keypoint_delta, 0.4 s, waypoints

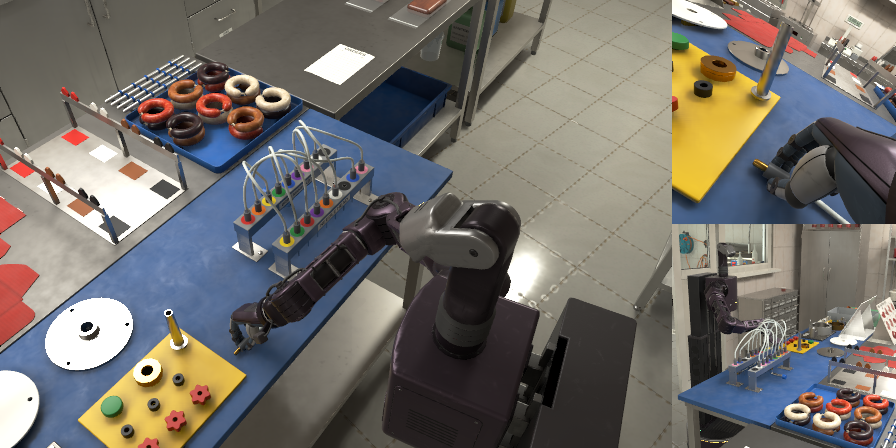R -190 1063 656, -15 97 -19, -80 -1 60, 10, tips 13 27 104, 19 49 106, 6 50 104, -8 34 49, -18 33 44. Base. Camera 1077, 0 73 68, 100 0 0

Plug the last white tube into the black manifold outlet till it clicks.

R505463503493500502509500490t502516495i499490496m499492497r499501498l500501499
